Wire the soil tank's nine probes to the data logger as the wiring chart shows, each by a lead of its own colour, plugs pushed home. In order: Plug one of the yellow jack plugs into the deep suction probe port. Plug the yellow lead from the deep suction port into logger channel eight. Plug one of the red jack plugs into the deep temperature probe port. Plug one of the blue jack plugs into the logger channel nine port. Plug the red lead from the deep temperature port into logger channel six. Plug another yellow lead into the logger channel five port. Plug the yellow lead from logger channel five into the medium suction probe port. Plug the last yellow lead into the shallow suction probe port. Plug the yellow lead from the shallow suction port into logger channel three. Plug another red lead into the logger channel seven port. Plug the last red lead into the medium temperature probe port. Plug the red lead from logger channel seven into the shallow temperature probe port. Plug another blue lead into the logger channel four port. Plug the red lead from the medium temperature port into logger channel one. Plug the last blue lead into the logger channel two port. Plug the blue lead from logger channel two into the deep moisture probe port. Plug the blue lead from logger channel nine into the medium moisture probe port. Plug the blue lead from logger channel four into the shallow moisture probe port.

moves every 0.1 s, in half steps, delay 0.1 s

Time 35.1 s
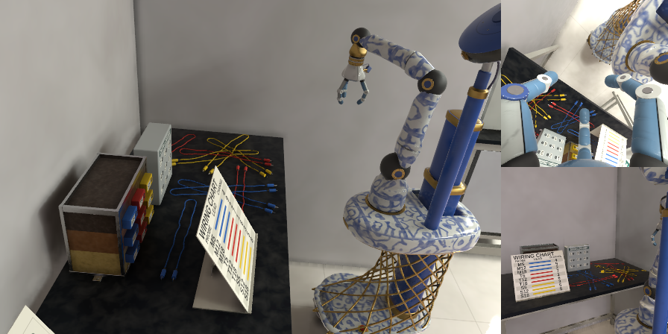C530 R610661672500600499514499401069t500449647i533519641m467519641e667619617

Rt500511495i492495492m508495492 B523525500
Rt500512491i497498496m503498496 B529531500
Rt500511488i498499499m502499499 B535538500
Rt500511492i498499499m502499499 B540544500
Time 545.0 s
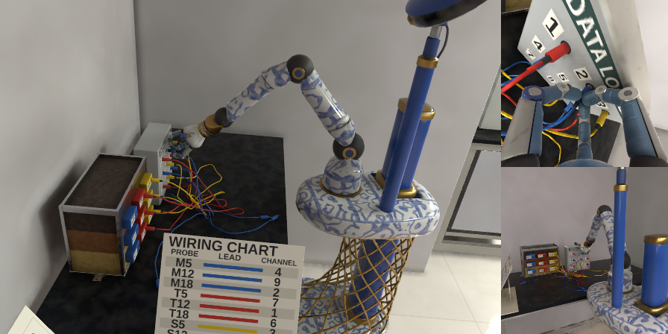C530 R439705622422562505474460588006t500486632i505503627m487507632e549612608

hold
R496498500500500502500
hold
Rt500511492i500500502
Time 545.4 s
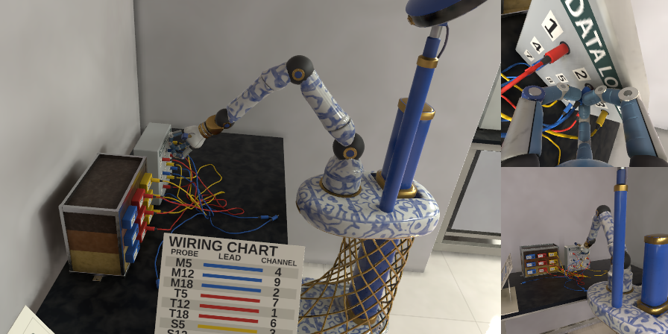C530 R439705622420560505475460588007t500486632i505503627m487507632e548612606

Rt500508494i500500501m510492492
R498498500t500503498m504497497
R500498500t500499500i501500500m499500500
R500502500500498506500t500498500i501501500m499501500
R502504500500498512500t500498500i502501500m498501500
R502506500500500516500t500497500i503502500m498501500
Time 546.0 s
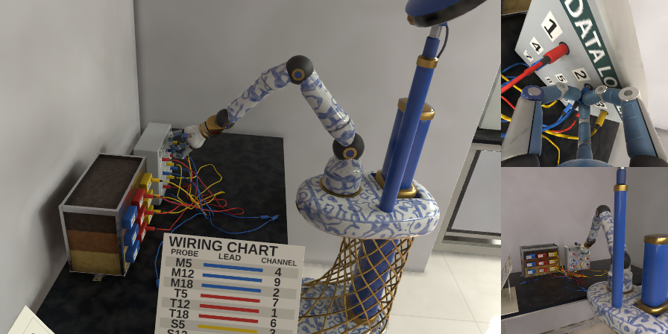C530 R439705622418558504476459588009t500485632i505503627m486508632e548612605

R502504500500500518500t500497500m497501500
R502506500500500518500t500498500i503502501m498501500
R502504500500500516500i505503502m500501500e484512482
R502506498500500516500i506503503
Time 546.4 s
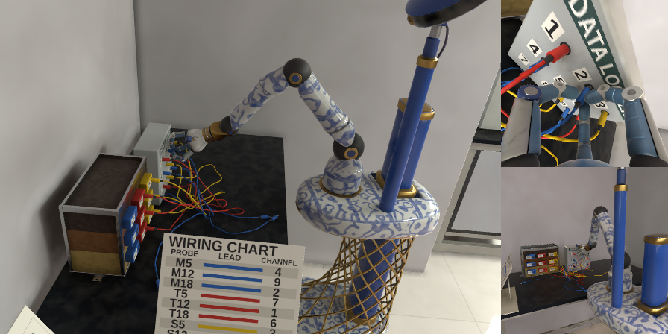C530 R439706622413548504480456588015t500482632i508505628m484509632e546614603

R500506498500500516500i505503503
R500506500500500516500i504502503
R500504500500500516500
Rm499499500
